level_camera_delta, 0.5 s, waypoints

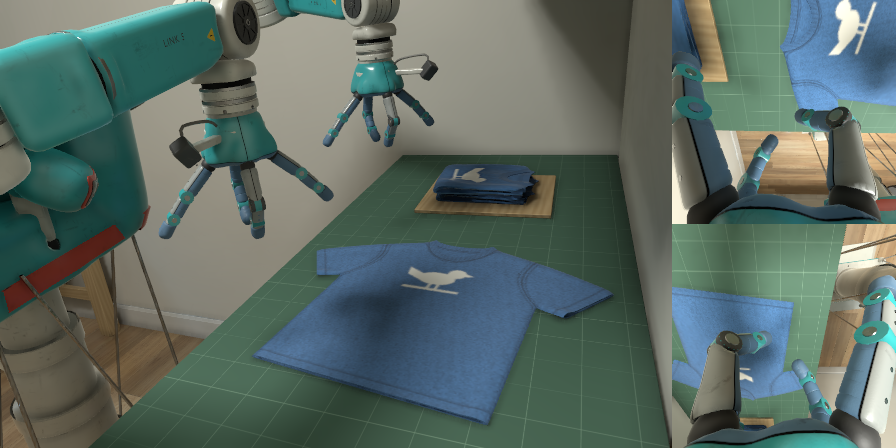R -123 210 565, -1 100 0, -37 0 93, 35, tips 0 -27 122, 95 0 109, 0 22 122, -95 0 109. L 54 201 874, 0 100 1, 38 1 -93, 30, tips 0 25 121, 95 0 109, 0 -19 120, -96 0 108. Base. Camera 393, -4 37 93, 99 11 0

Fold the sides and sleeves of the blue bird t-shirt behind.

R537631474500432499505t500500501i501500499m500505501r499500499 L532633461501433499510t500502502i501500500m500492502r499500500 B500500500
